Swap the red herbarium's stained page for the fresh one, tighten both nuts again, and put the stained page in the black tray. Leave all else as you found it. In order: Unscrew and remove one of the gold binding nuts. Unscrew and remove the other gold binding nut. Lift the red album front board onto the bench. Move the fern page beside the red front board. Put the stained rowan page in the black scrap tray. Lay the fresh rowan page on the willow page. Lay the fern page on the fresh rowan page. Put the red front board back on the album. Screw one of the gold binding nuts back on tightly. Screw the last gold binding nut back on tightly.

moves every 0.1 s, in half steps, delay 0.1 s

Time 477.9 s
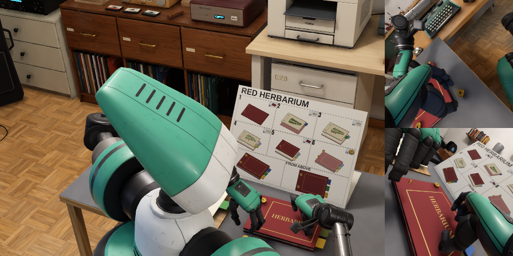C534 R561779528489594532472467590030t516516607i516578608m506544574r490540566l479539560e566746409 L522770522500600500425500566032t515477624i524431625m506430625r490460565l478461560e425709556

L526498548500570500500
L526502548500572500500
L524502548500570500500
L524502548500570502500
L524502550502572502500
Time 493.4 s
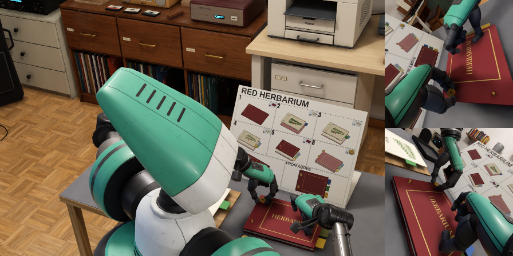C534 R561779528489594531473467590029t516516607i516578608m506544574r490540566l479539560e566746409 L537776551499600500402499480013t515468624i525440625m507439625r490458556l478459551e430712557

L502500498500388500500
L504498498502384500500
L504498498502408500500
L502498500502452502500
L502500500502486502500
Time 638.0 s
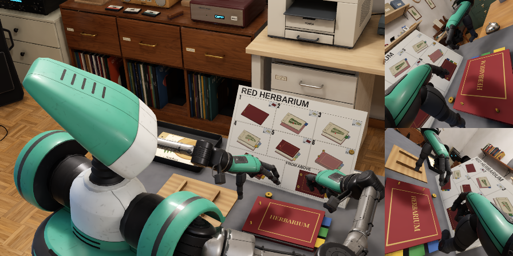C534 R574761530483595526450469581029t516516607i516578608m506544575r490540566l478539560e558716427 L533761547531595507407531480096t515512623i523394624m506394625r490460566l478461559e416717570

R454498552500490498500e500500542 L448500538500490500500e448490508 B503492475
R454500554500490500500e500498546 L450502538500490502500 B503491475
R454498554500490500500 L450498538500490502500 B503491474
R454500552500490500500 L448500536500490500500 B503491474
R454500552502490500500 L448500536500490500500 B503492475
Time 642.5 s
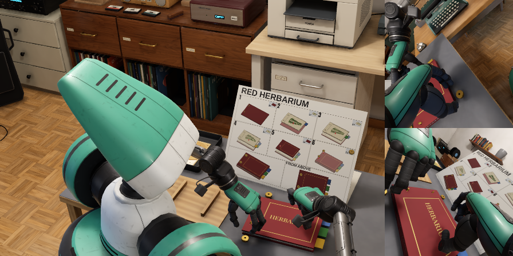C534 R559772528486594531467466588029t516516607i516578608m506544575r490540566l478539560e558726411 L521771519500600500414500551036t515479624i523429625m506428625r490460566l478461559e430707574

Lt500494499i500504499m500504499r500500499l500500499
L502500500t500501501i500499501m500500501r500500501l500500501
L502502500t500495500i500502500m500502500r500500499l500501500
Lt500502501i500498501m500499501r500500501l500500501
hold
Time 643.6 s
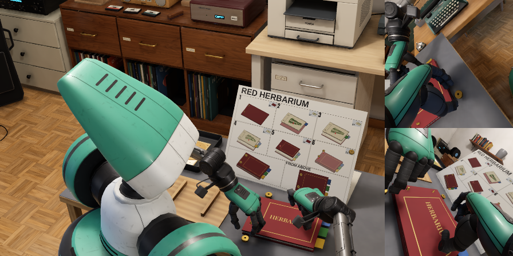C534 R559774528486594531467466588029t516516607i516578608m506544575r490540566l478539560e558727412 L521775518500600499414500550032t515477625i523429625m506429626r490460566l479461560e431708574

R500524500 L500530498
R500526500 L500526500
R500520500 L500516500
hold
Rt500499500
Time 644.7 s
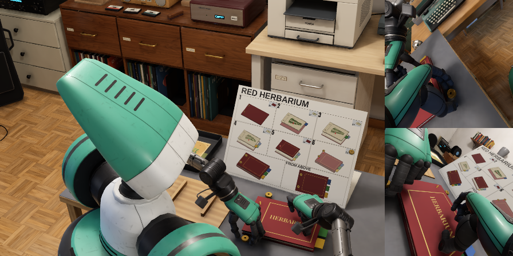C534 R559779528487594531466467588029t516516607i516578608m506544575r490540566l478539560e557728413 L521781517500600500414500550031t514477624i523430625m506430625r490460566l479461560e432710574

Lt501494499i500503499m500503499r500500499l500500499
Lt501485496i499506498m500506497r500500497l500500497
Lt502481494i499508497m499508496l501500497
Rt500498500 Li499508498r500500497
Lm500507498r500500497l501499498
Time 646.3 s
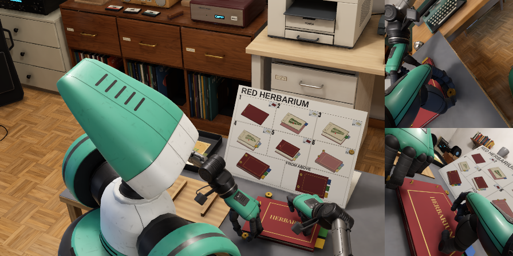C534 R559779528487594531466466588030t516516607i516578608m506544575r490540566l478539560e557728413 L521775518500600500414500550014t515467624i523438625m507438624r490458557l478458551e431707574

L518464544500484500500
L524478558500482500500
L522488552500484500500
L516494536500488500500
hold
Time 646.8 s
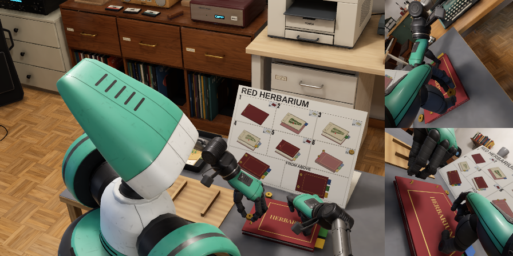C534 R559779528487594531467466588030t516516607i516578608m506544575r490540566l478539560e557728413 L526768529500600500408500539014t515467624i523438625m507438624r490458556l478458551e428705574

L502500504
hold
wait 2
L500514500
L498526502
L498530502
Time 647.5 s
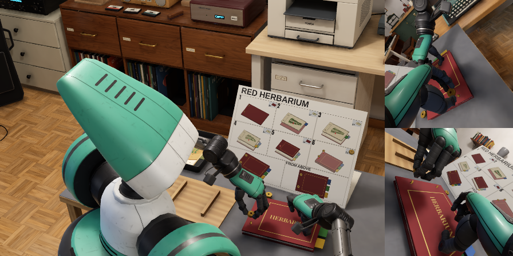C534 R559779528487594531467466588030t516516607i516578608m506544575r490540566l478539560e557728413 L526770530500600500407500538014t515467624i523438625m507438624r490458556l478458551e428706574

Rt500498500 L498524500
L500518500
L500514500
hold
L500504500
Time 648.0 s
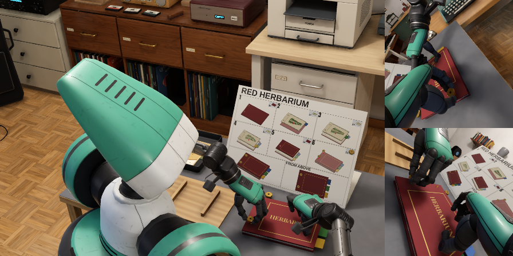C534 R559779528487594531466466588030t516516607i516578608m506544575r490540566l478539560e557728413 L526774530500600500407500538014t515467624i523438625m507438624r490458556l478458551e429707574

hold
hold
hold
L500498500
L500494500
L502494500
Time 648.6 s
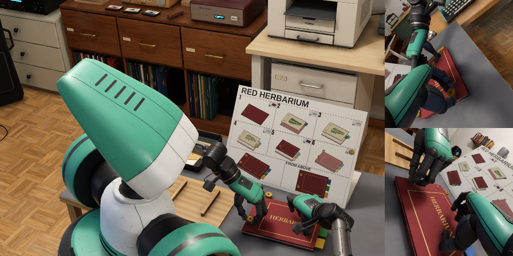C534 R559779528487594531467466588030t516516607i516578608m506544575r490540566l478539560e557728413 L525774530500600500407500538014t515467624i523438625m507438624r490458556l478458551e428707574

hold
hold
hold
L502500502
L504502502
L504506502
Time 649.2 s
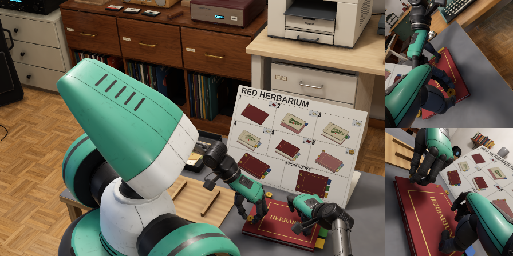C534 R559779528487594531466466588030t516516607i516578608m506544575r490540566l478539560e557728413 L526773530500600500407500538014t515467624i523438625m507438624r490458556l478458551e429707574

L502510500
hold
hold
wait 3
L500502502
hold
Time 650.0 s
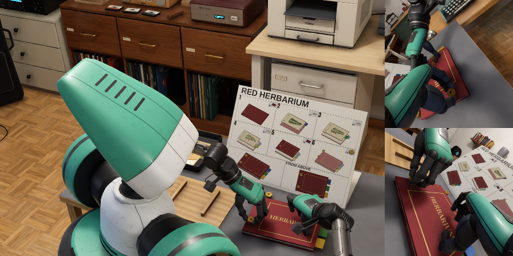C534 R559779528487594531466466588030t516516607i516578608m506544575r490540566l478539560e557728413 L526775530500600500407500538014t515467624i523438625m507438624r490458556l478458551e429708574

L502504500e504494502
L502504500
hold
L500500502
hold
Rt501498500
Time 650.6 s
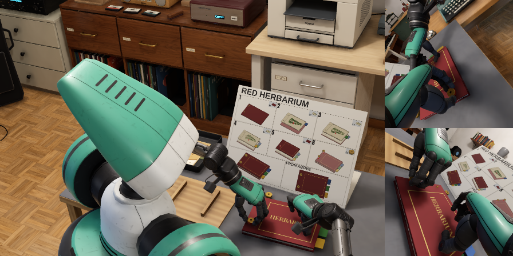C534 R559779528487594531467466588030t516516607i516578608m506544575r490540566l478539560e558728413 L526775530500600500407500538014t515467624i523438625m507438624r490458556l478458551e429707574

L500502502500504500500t502485495i499508498m499508497r500499500
L500502502502532502500t502484495i499509498
Rt501497499 L500502504502562502500t502483494
L502502504500584500500i498510497m500509497
L502502502500594500500
L502502502500602500500t500485494i498511496
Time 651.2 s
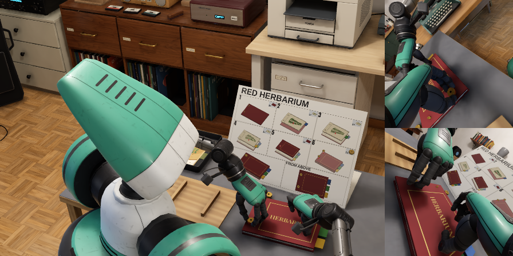C534 R559779528487594531466466588030t516516607i516578608m506544575r490540566l478539560e558728413 L526775530500600500433500574013t517466623i524437625m506438625r490457556l478458551e436708574

L502502500500606502500
Rt500498499 L500502500500610502500e592512482
L500502500500610502500
L500502502500608502500i498508497
L500502502500608502500e592498466
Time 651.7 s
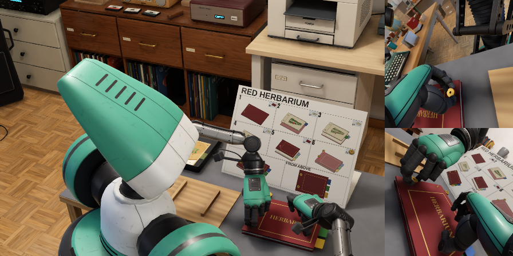C534 R559779528487594531467466588030t516516607i516578608m506544575r490540566l478539560e557728413 L526775530500600500521500598013t515467623i524439625m506439625r490457556l478458551e458711569

L500500502500592500500
L502500502500554500500
hold
hold
L500502502502496500500t501486496i499507498m500507497
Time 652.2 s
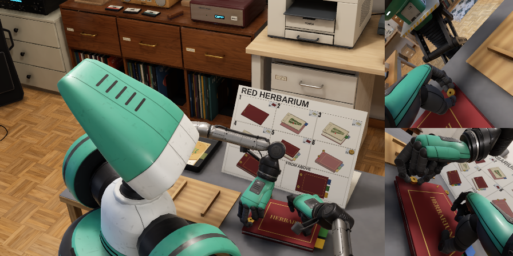C534 R559779528487594531467466588030t516516607i516578608m506544575r490540566l478539560e558728413 L526775530500600499567500574014t515467623i523438624m506438625r490457556l478458551e468711564

L500502500502484500500t501494499i500503500m500503499
L500502502500446500500t500501500i500499500m500499500
L498502502500408500500i500499500e428500532
L498502502500386500500t500501500i500498500m500498500
L500500500498380500500t501502500i500498500m500499500
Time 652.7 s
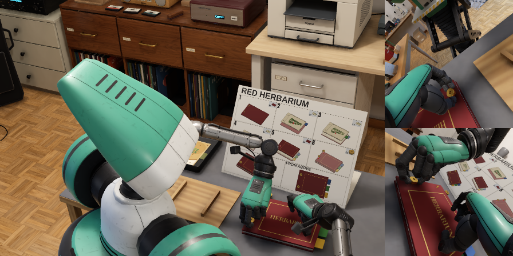C534 R559779528487594531467466588030t516516607i516578608m506544575r490540566l478539560e558728413 L526776530500600501530499596018t514469624i523437625m506436625r490457556l478458551e456711570

L502498500498380498500t500504500i500496500m500497500e394486526
L502498500498382498500
L500498500498392498500t500502500m500497500
Rt499498500 L500498498498404498500t500502500m500498500r500502503l500501503
L500498496498412498500m500498500r500503503
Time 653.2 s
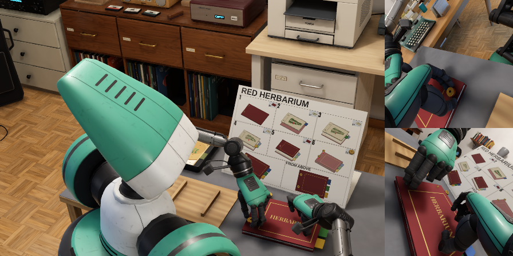C534 R559779528487594531466466588030t516516607i516578608m506544575r490540566l478539560e557728413 L526776531499600501436499577025t515473624i523433625m506432625r490457556l478458551e434707574

L500498496498416498500t500502500i500499500r500503503
L500498496500418498500r500502503l501502503
L502498496500416500500r500499505l501502503
Rt500498499 L502498498500410500500t500501501r500499505l501502503
L504500498500404498500i501499501l500500502
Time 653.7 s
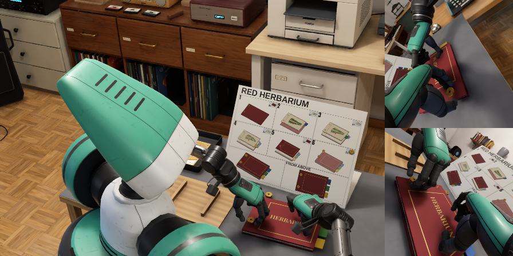C534 R559779528487594531467466588030t515516607i516578608m506544575r490540566l478539560e557728413 L526776530499600500401499512028t515475624i523432625m506431625r490460562l479461556e430709574

L504500500502394498500r500500502l500500502
L504498500502386500500r500500502e582546484
L504498500502382500500l500500502
Rt501499500 L504498500502390500500
L500500498502428502500e568532474
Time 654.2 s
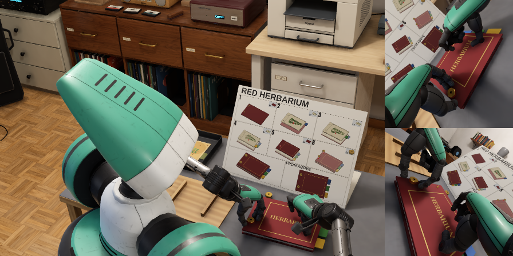C534 R559779528487594531467466588030t515516607i516578608m506544575r490540566l478539560e557728413 L526775530501600499434500425030t514475625i524431626m506431625r490460566l479462559e448721569

hold
hold
Rt500498499 L500502498500500502500
hold
Lt501496500i500505500m500503500
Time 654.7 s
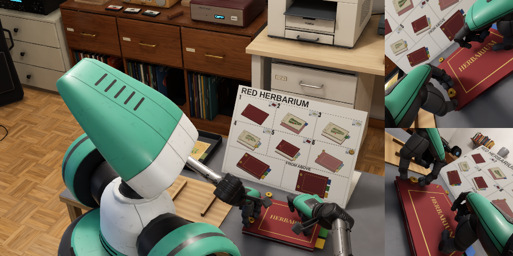C534 R559779528487594531466466588030t516516607i516578608m506544575r490540566l478539560e557728413 L526775530500600500451500413030t514475625i524431626m506431625r490460566l478461559e452722567

L502500500500504500500t501494500i500507500m500508500
L502500500500508500500i500507500m500505500
L502500500500510500500t500495500i500506500m500505500
L500500500500510500500t500495500m500504500
L500500500500510500500t500493498i499505498m500503499r500500499
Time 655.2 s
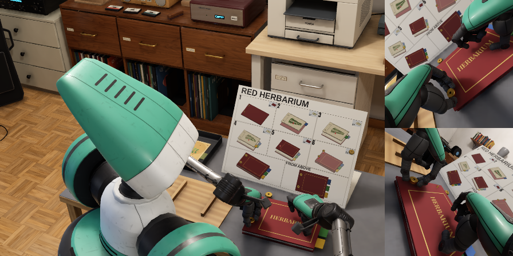C534 R559779528487594531466466588030t516516607i516578608m506544575r490540566l478539560e557728413 L526775530500600500447500415017t515470625i524438626m506437625r490460566l478461559e451722568

L500500500500516500500t501486495i498508497m500506497r500500497l501499498
L500500500500550500500t501483494i498509496m499507496
L500500500498590500500t501483494i498510497m499507497r500500497l501499497
L498498500498610500500t502482494i498510497m500508497r500500497e408448526
Rt501498500 L498498500500614500500l500500498
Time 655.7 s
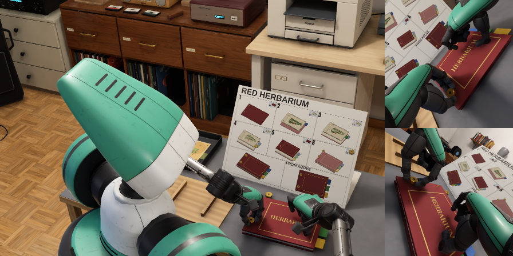C534 R559779528487594531466466588030t516516607i516578608m506544575r490540566l478539560e557728413 L526776530499600500415499447013t515467624i524439626m506439625r490459563l479460557e438715572

L500500500498606498500i498511496r500500497l500500498
L500500500498596498500e464458508
L500498502498588498500r500500497l500499498
L500498502498584500500
L502500502498582500500r499499497l500499498
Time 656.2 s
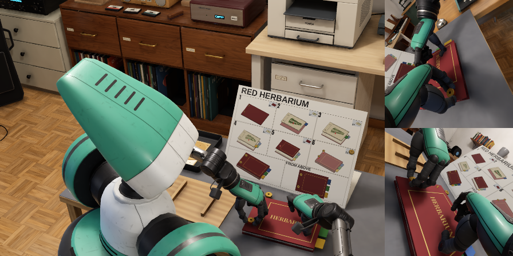C534 R559779528487594531466466588030t516516607i516578608m506544575r490540566l478539560e557728413 L526776530499600501405499531013t515467624i524439626m507438625r491460559l479460554e430706574

L502500502500584500500
L502498502500588500500
L502498502498594500500r500499499l500499499
L502500502498602502500
L502500500500610502500e588512486
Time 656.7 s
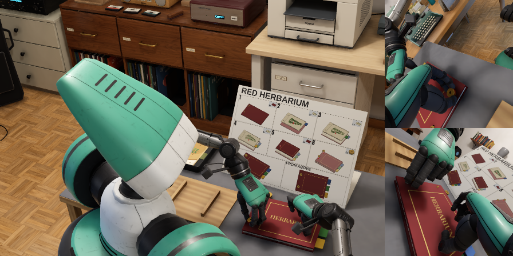C534 R559779528487594531466466588030t516516607i516578608m506544575r490540566l478539560e557728413 L526776530500600500455500589013t516467624i524439626m507439625r490458557l478458552e442708573

L502500500500616502500
L502498500500616502500
Rt501499499 L502498500500616502500e600502464
L500498500500606502500e590486464
L500498500502568502500
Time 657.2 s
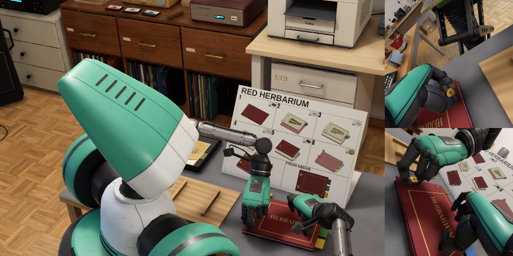C534 R559779528487594531466466588030t516516607i516578608m506544575r490540566l478539560e557728413 L526776530501600499551500586013t516467624i524439625m507439625r490458556l478458551e465709566

hold
Rt500499500
L500498502500500502500
hold
hold
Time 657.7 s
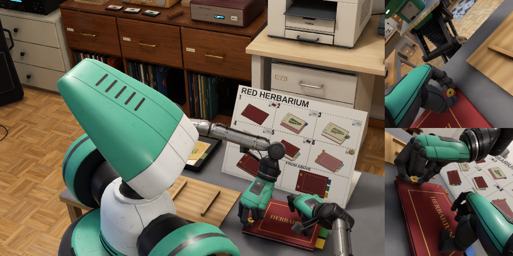C534 R559779528487594531466467588029t516516607i516578608m506544575r490540566l478539560e557728413 L526775530500600499567500574013t516467624i524439625m507439625r490458556l478458551e468708564

Rt500498500 L500500500500496500500t500488496i499507498m499506498r500499500
L500500500500486500500t500496499i500502499m500502499r500499500
L500500500500448500500t500501500i500499500m500499500r500501500
L500500500500410500500t500501500i500498500m501498500r500501500e430498532
L498500500500388500500t501502500i499498500m500498500
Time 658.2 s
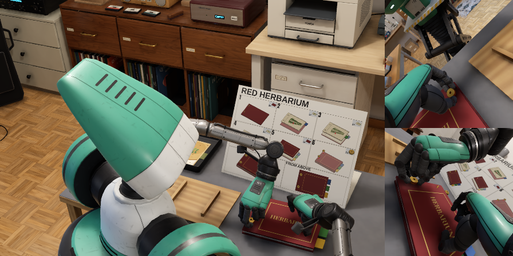C534 R559779528487594531466466588030t516516607i516578608m506544575r490540566l478539560e557728413 L526776530500600500547500588016t515469624i524438626m506437625r490458556l478458551e461709568

L498498502500382500500t501502500i500498500m500498500
L500498500498380500500t501506500i500493500m500494500r500500502l500501501e396486526
L500498500498384498500t500505500i500494500r500500504l500502503
L500500498500394498500t499504500m500497500r500501503l501503504
L500500498500406498500r500501506l501501505
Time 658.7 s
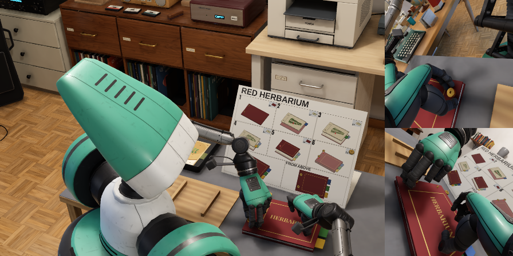C534 R559779528487594531466466588030t516516607i516578608m506544575r490540566l478539560e557728413 L526776530499600501450499586029t516475624i524431626m507431625r490459559l478460553e438705574

L500500498498416498500
L500500496498420498500r500500504l500500503
L500498496500422498500r500500502
L500500496500420500500r500500502l500500502
L500500498500414500500
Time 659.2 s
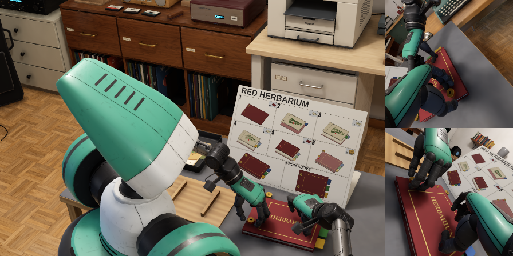C534 R559779528487594531466466588030t516516607i516578608m506544575r490540566l478539560e557728413 L526776530499600500405499530030t515476624i524431626m507431625r490460565l478461558e431705574

L502500500500408500500
L504500500500400500500e550532494
Rt501499500 L504500500502390500500
Rt501499499 L502500500502384500500
L502500500502382502500e606546470
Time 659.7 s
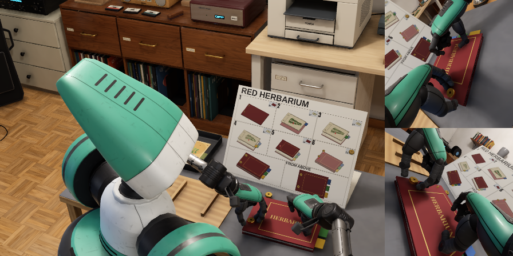C534 R559779528487594531466466588030t516516607i516578608m506544575r490540566l478539560e557728413 L526775530500600499416500446030t515476624i524431626m507431625r490460566l478461560e443714572

L500500500502414502500
L500500498502460502500
hold
hold
L500500502502504502500t500499500i500502500m500501500
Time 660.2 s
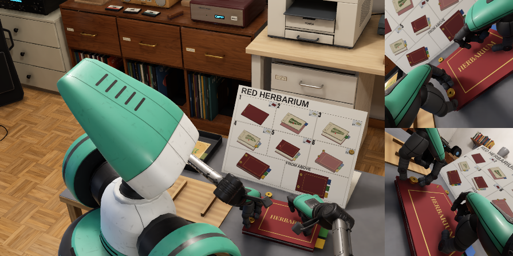C534 R559779528487594531466467588029t516516607i516578608m506544575r490540566l478539560e557728413 L526775530501600500452500413030t515476624i524431626m507431625r490460566l478461560e453718568

L502500502500508502500t500495500i500506500m500505500
Rt500499500 L500500502500510502500
L500500500500510500500t500495500i500506500m500505500
L500502500500510500500t500496500i500505500m500505500
L500502500500516500500t500496500m500505500
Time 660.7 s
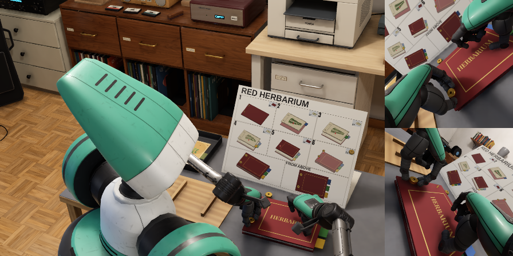C534 R559779528487594531466467588030t516516607i516578608m506544575r490540566l478539560e557728413 L526775530500600500446500416019t515470624i524437626m507437625r490460566l478461560e452718569

L500500500500550500500t500498500i500501500m500501500
L500500500498590500500t500493498i499505498m499503498r500500499l500500499e422462524
L498500500498612500500t501486495i498508497m499506497r500500497l500500497
L498500500498614500500t502481493i498511496m499509496l501500497
L498500500500606498500r500500497e442456508
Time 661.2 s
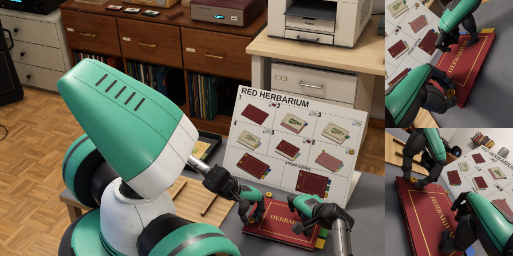C534 R559779528487594531466467588030t516516607i516578608m506544575r490540566l478539560e557728413 L526776530499600500406499465014t516467624i524439626m506438625r490460564l478460558e435710574

Rt500499500 L500500502498596498500t501484494m500509496r500500497l501499498
L500498502498588498500l501500498
L500498502498580498500r500500497l500500498
L502500502498576500500r500500497l500500498
L502500504498578500500
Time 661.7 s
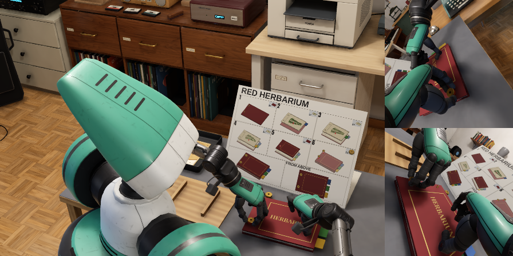C534 R559779528487594531466466588030t516516607i516578608m506544575r490540566l478539560e557728413 L526776530500600501410499543013t516467623i524439625m506439625r490460560l479460554e432703575

L502500504500584500500t500484494r500499497l500499498
Rt501498500 L502498502500588500500e550512496
L502498500498598500500
L502500500498608502500t499484495r499499499l500499499e582512488
L502500500500614502500
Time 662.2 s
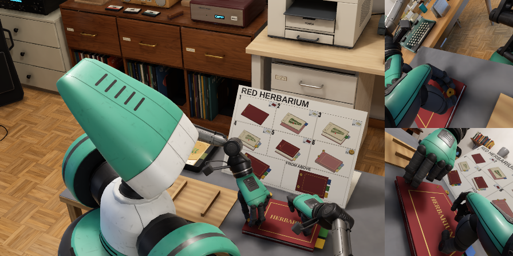C534 R559779528487594531466466588030t516516607i516578608m506544575r490540566l478539560e557728413 L526776530500600500467500594013t516467623i524439625m506439625r491459557l479459552e446706573

L502498500500616502500
L502498500500616502500r500498499e600506464
L502498500500614502500
L502498500500580502500
L502498500500536502500
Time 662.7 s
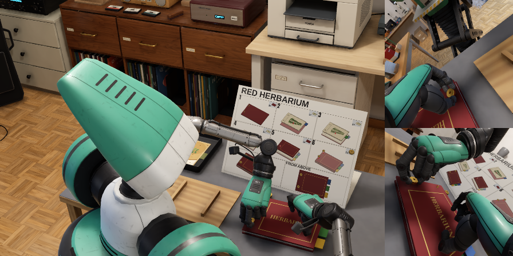C534 R559779528487594531466466588030t516516607i516578608m506544575r490540566l478539560e557728413 L526776530500600500561500579013t515467624i524440625m506439625r490457556l478458551e468707565

hold
hold
hold
hold
L500500500500496500500t500490497i498506498m500505498
L500500500500486500500t500498500i500501500m500501500e492494506
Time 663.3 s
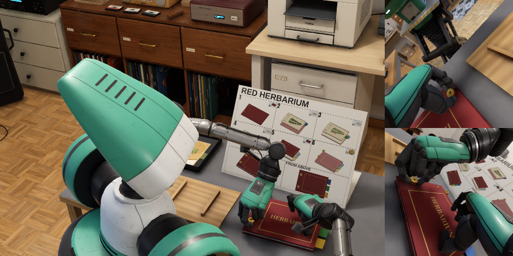C534 R559779528487594531466466588030t516516607i516578608m506544575r490540566l478539560e557728413 L526776530500600500567500574013t515467624i524440625m506439625r490457556l478458551e468708565

L500500500500448500500t500501500i500499500m500499500
L500500500500408500500t500501500i500498500m500498500
L500500500500386500500t500502500i500498500m500498500e404494538
L498500502500382500500t501502500i500498500m500498500
L500498502498382498500t501505500i500493500m500494500r500502502l500501502
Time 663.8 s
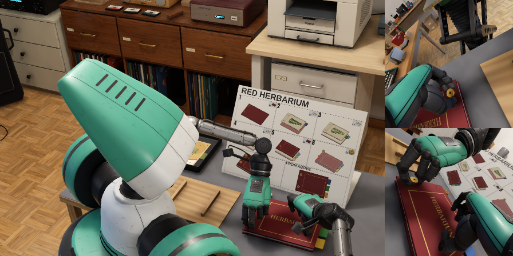C534 R559779528487594531466466588030t516516607i516578608m506544575r490540566l478539560e557728413 L526776530499600501508499600019t514470624i524437625m506436625r490457556l478458551e452706572

Rt500499500 L500500500498384498500r500501504l501502503e404484518
L500500498498396498500r500502507l501502506
L500498498500410498500i499498500m501499500
L498500498500418498500t500501500r500500504l500500503
L500500498498422498500r500500502l500500502
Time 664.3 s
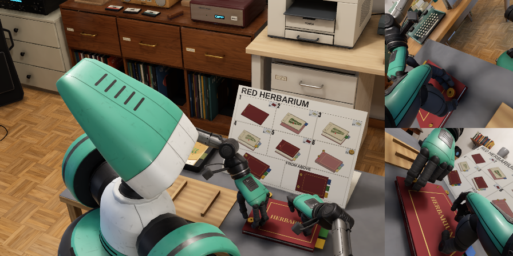C534 R559779528487594531466466588030t515516607i516578608m506544575r490540566l478539560e557728413 L526776530499600501426499567029t515475624i524431625m506431625r490459563l479461557e434702575

L500500498498424500500r500500502l500500502
L500500498500424500500
L500500498500416500500
L502500498500410500500r500501501
Rt501500499 L502500500500402500500
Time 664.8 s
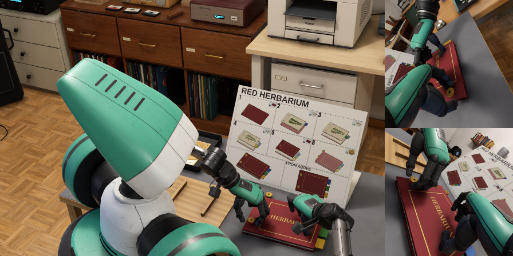C534 R559779528487594531466466588030t515516607i516578608m506544575r490540566l478539560e557728413 L526776530499600499400499503030t515476624i523431625m507431625r490459565l478461559e432706574

L502500500502392500500e572536490
L504500500502384500500
L504500500502380502500e610542472
L500500500502406502500
Rt501499500 L500500500504450502500
